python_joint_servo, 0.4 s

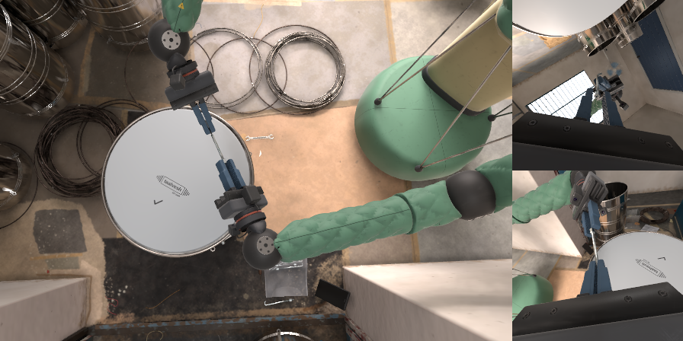R joints 53 76 -73 97 -39 43 -83, 734 -461 747, 33 78 -53, 92 -39 0, 2. L joints 40 -13 -32 60 90 -80 -124, 774 -367 753, -38 -91 -17, 60 -38 70, 18. Torso joints 572. Camera 827 -228 1534, -12 -10 -99, -68 74 1
right.servo_j([0.919, 1.329, -1.281, 1.699, -0.682, 0.745, -1.454])
right.gripper.move(0.002)
left.servo_j([0.702, -0.227, -0.555, 1.042, 1.568, -1.401, -2.161])
left.gripper.move(0.018)
torso.move(0.572)

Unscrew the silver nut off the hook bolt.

right.servo_j([0.919, 1.329, -1.281, 1.699, -0.681, 0.745, -1.455])
right.gripper.move(0.000)
left.servo_j([0.696, -0.230, -0.547, 1.046, 1.559, -1.402, -2.923])
left.gripper.move(0.006)
